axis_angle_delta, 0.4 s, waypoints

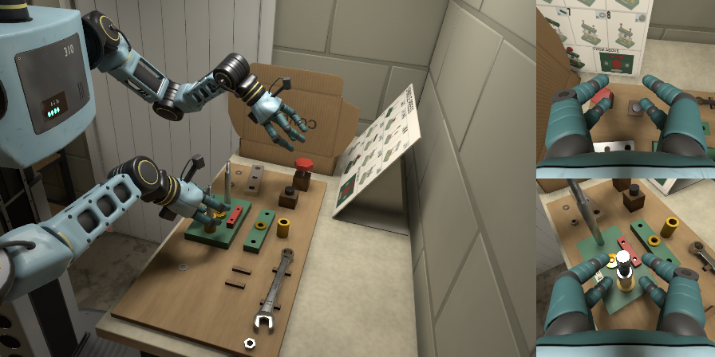R 414 -2 940, 50 59 -64, 76 -65 -1, 40, tips 19 -28 131, 19 28 131, -19 27 131, -19 -27 131. L 582 191 1043, 76 -7 -64, -9 -100 0, 42, tips 19 29 131, 19 -29 131, -19 -29 131, -19 29 131. Base. Camera 563 -669 1443, -4 85 -52, 99 9 7

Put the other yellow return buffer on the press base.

right position: 0.7 -1.4 10.9; rotation: -0.02 0.00 1.00 1.1; gripper: 4.0; thumb: 0.0 0.0 0.0; index: 0.0 0.0 0.0; middle: 0.0 0.1 0.0; ring: 0.0 0.0 0.0
left position: 0.1 -14.5 -7.8; rotation: 0.12 0.70 -0.71 12.4; gripper: 4.2; thumb: 0.0 0.0 0.0; index: 0.0 0.1 0.0; middle: 0.0 0.1 0.0; ring: 0.0 0.1 0.0
